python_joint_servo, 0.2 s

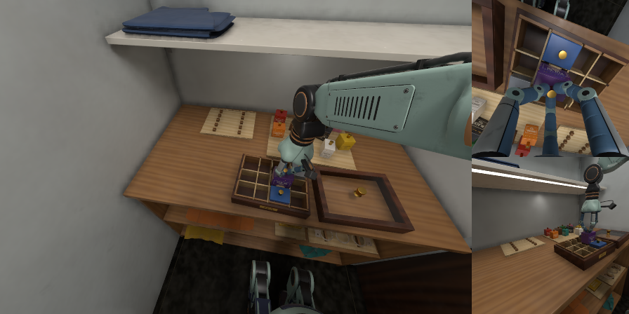R joints -16 -1 110 -4 59 -60, 378 105 126, 1 1 -100, 22 98 1, 8, tips 0 -10 145, 11 7 146, -11 7 146. Torso joints 117. Base. Camera 66 222 560, 62 10 -78, 16 -99 0
arm.servo_j([-0.283, -0.018, 1.925, -0.064, 1.024, -1.041])
arm.gripper.move(0.008)
arm.move_thumb(0.000, -0.010, 0.145)
arm.move_index(0.011, 0.007, 0.146)
arm.move_middle(-0.011, 0.007, 0.146)
torso.move(0.117)
base.move(0.000, 0.000, 0.000)

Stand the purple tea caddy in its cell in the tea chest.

arm.servo_j([-0.282, -0.012, 1.933, -0.065, 1.011, -1.041])
arm.gripper.move(0.000)
arm.move_thumb(0.000, -0.002, 0.141)
arm.move_index(-0.001, 0.003, 0.140)
arm.move_middle(0.001, 0.002, 0.140)
